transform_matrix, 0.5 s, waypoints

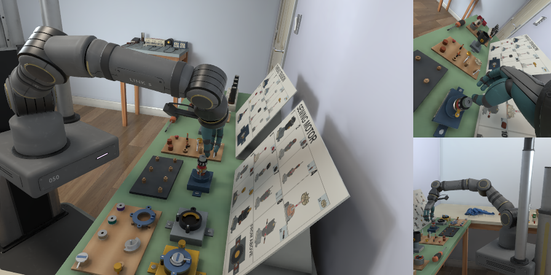R 537 150 83, -1 0 -100, -18 98 0, 21, tips 15 26 104, 20 60 105, 5 59 106. Base. Camera 813 -361 411, -44 78 -45, 84 53 9
matrix: -0.983 -0.182 -0.007 0.537 -0.182 0.983 -0.001 0.150 0.007 0.001 -1.000 0.083; gripper: 0.021; thumb: 0.015 0.026 0.104; index: 0.020 0.060 0.105; middle: 0.005 0.059 0.106
base: 0.000 0.000 0.000

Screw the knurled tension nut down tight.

matrix: -0.983 -0.182 -0.005 0.533 -0.182 0.983 -0.002 0.122 0.005 -0.001 -1.000 0.078; gripper: 0.031; thumb: 0.012 0.015 0.104; index: 0.020 0.061 0.105
base: 0.000 0.000 -0.001
